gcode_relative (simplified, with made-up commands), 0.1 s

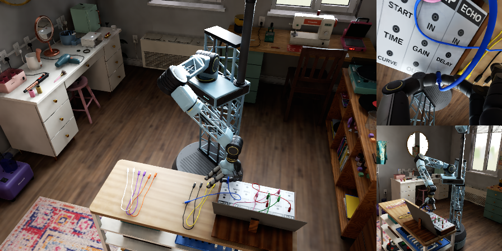R 335 549 68, 6 -2 -100, 88 -47 6, 6, tips 0 -17 157, 30 117 163, 0 12 158, -30 116 165. Base. Camera 1189 1318 1410, -46 -62 -63, -80 60 0

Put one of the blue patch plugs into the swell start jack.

G91 G1 X-0.1 Y0.2 Z1.2 A0.0 B0.0 C0.0 S0.0
M100 (index) 0.0 -2.3 1.2
M100 (ring) 0.0 -2.3 1.1
